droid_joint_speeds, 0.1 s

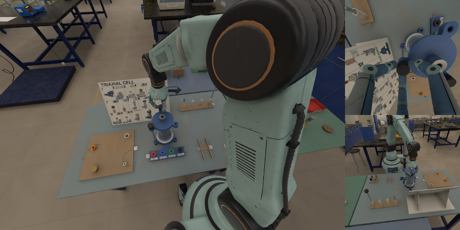R joints -24 20 100 -3 56 -114, 442 196 230, -1 0 -100, -76 65 1, 28, tips 0 -21 146, 19 11 147, -19 11 147. Torso joints 304. Base. Camera 41 198 718, 56 -9 -82, -16 -99 0

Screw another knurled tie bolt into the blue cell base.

[0.00, 0.00, 0.00, 0.00, 0.00, 0.00, 1.00, 0.000, 0.075, -0.061, -0.171, -0.087, -0.080, 0.157, -0.089, -0.087, 0.000, 0.000, 0.000, 0.00]
